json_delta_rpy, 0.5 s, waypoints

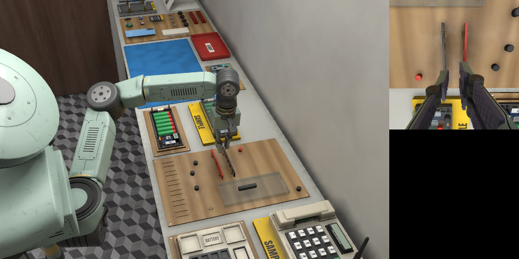R 709 192 906, -1 0 -100, -99 13 1, 16. Base. Camera 286 -618 1783, 28 69 -67, 93 -37 0

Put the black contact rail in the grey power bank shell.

{"arm": {"position": {"x": 17.9, "y": -17.1, "z": -27.5}, "rotation": {"roll": -0.1, "pitch": -0.4, "yaw": 0.0}}, "base": {"forward": -0.1, "left": 0.2, "turn_left": 0.0}}
